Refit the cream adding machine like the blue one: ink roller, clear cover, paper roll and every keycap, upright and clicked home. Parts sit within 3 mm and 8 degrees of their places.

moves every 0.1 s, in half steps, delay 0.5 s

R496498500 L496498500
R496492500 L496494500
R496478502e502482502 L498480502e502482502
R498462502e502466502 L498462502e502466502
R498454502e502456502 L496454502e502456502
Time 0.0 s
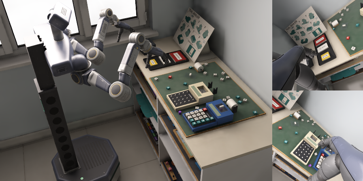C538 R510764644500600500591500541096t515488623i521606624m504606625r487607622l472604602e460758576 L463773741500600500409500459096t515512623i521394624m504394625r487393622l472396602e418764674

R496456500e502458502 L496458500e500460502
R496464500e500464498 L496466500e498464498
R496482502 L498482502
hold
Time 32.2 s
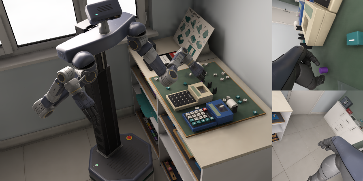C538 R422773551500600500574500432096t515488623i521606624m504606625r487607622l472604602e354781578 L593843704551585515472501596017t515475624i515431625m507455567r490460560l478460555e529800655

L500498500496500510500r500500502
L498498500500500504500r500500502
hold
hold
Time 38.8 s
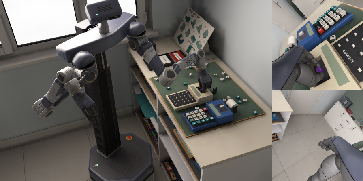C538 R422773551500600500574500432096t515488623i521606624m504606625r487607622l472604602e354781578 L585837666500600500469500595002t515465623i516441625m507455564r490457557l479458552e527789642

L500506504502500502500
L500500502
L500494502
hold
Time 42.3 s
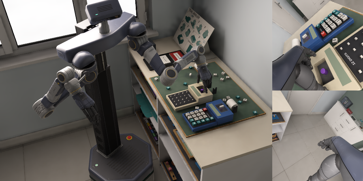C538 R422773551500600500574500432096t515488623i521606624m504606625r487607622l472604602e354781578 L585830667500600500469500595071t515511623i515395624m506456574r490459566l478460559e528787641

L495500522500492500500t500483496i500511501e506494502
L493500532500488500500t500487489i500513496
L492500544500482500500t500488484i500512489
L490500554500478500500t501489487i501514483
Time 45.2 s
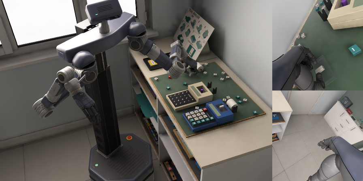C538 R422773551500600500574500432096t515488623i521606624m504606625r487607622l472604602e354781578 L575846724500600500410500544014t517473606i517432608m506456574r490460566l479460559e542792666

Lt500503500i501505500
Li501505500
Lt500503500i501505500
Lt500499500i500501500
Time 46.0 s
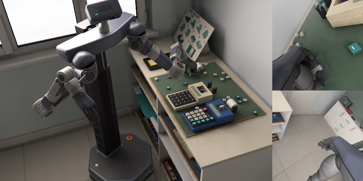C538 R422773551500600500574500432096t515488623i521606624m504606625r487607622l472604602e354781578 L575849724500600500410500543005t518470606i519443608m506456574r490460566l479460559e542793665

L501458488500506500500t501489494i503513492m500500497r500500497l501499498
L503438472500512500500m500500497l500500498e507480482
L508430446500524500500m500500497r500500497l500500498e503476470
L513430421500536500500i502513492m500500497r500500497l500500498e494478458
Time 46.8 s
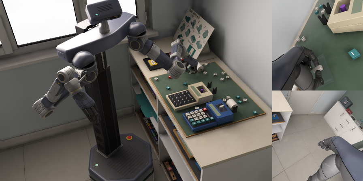C538 R422773551500600500574500432096t515488623i521606624m504606625r487607622l472604602e354781578 L575840721500600500412500548001t518466606i519444608m506456569r490460561l479460555e542790663

L515506395498548500500i501514491m500499498r499499499l500499499e468500459
L516514399500546500500e470498465
L514524413500538500500
L511530431498530500500i502513492r500498499
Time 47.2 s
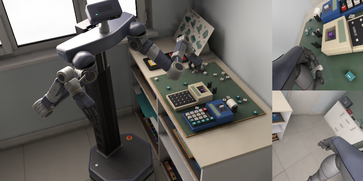C538 R422773551500600500574500432096t515488623i521606624m504606625r487607622l472604602e354781578 L578828704500600501427500568001t518466606i520444608m506456566r490460559l479460553e540786653

L506524460498520500500
L503514482498510500500
hold
hold
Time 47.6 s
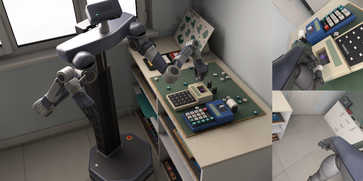C538 R422773551500600500574500432096t515488623i521606624m504606625r487607622l472604602e354781578 L582827678500600501460500592002t518466606i520444608m506455563r490458556l478458551e532786644

L498498502500500498500
hold
hold
L504502502501502512500
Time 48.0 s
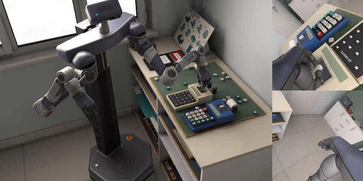C538 R422773551500600500574500432096t515488623i521606624m504606625r487607622l472604602e354781578 L584832667500600500476500597002t518466607i518444608m506455563r490457556l478458551e529788642

L508504500503502522500
L508504498505502522500
L508504498507500518500
L506502496
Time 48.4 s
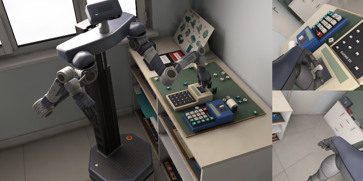C538 R422773551500600500574500432096t515488623i521606624m504606625r487607622l472604602e354781578 L584832667500600500476500597002t518466607i518444608m506455563r490457556l478458551e529788642

L504500496500500502500
L500502500492500496500
L500502504488498495500
L500504506486498495500e508494506
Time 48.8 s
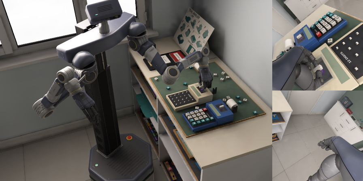C538 R422773551500600500574500432096t515488623i521606624m504606625r487607622l472604602e354781578 L585833667490599502477496597002t518466607i518444608m506455563r490457556l478458551e532787644

L498504506488500497500
L500502504
L502500504500500498500
L502500504502500492500
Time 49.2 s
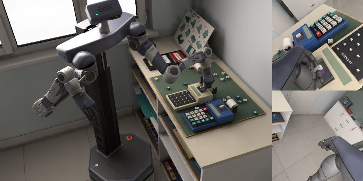C538 R422773551500600500574500432096t515488623i521606624m504606625r487607622l472604602e354781578 L586833666485599502478495597002t519466607i518444608m506455563r490457556l478458551e533786645

L498500502503500488500t499489494i503514491
L496504502503500488500
L496506500503500488500
hold
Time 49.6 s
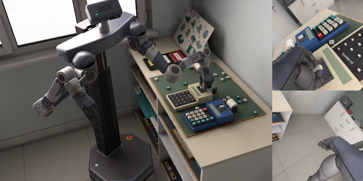C538 R422773551500600500574500432096t515488623i521606624m504606625r487607622l472604602e354781578 L586834666487599494477503597002t519466607i518444608m506455563r490457556l478458551e535786646

L498502502
L498502502
hold
hold
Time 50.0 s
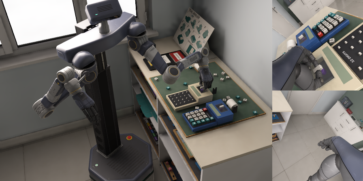C538 R422773551500600500574500432096t515488623i521606624m504606625r487607622l472604602e354781578 L586835666494600496477503597002t518466607i519444608m506455563r490457556l478458551e532787645

L498508502
L498514502
L500520502
L500526502
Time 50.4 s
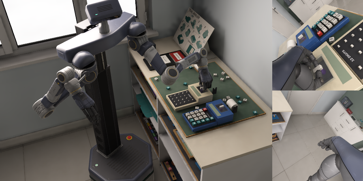C538 R422773551500600500574500432096t515488623i521606624m504606625r487607622l472604602e354781578 L586835666498600497477502597002t518466607i519444608m506455563r490457556l478458551e531788644

L500530502t500489494i502513493
L498532502
hold
L498528502
L498520502502502502500
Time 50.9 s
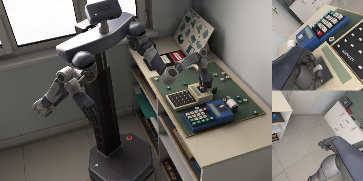C538 R422773551500600500574500432096t515488623i521606624m504606625r487607622l472604602e354781578 L586836666498600497477503597002t518466606i519444608m506455563r490457556l478458551e531788644

L498510502
L498502502
L498498502e502494496
L498496502
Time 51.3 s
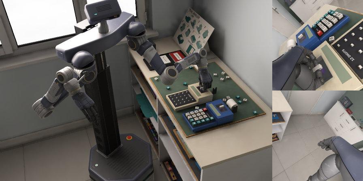C538 R422773551500600500574500432096t515488623i521606624m504606625r487607622l472604602e354781578 L586836666499600496477503597002t519466605i520443607m506455563r490457556l478458551e530789645

L498494502
hold
hold
L498494502t500491495i501510494
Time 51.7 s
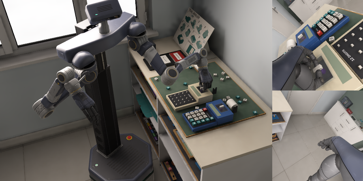C538 R422773551500600500574500432096t515488623i521606624m504606625r487607622l472604602e354781578 L586836666498600497477502597002t519466606i520444608m506455563r490457556l478458551e530789644

L498492502t500497498i500504498
L498490502t500501500i500499500
L498488502t500503500i500498500
L498486502t500504501i500497499
L498486502t500503500
L500484502t500499500i500497500m500500501r500501501l500500501
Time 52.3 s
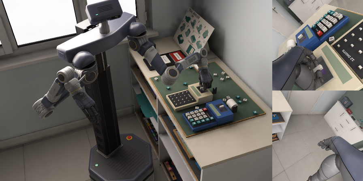C538 R422773551500600500574500432096t515488623i521606624m504606625r487607622l472604602e354781578 L586836666498600497477502597002t519466607i520444609m506455563r490457556l478458551e531788644

L500482500t499498499i499497499m500501505r500502504l501502503
L500484502m500502507r500501503l501503504
L498488502i499499499m500502508r500502506l501502506
Li499500500m500500506r500500504
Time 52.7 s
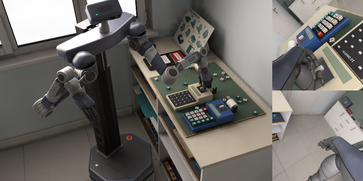C538 R422773551500600500574500432096t515488623i521606624m504606625r487607622l472604602e354781578 L586833666498600497477502597006t519469607i520441609m506455563r490457556l478458551e531787644

Lm500499504r500500504
Lr500500502l500500502
Lr500500502l500500502
L500498502m500500501r500500502
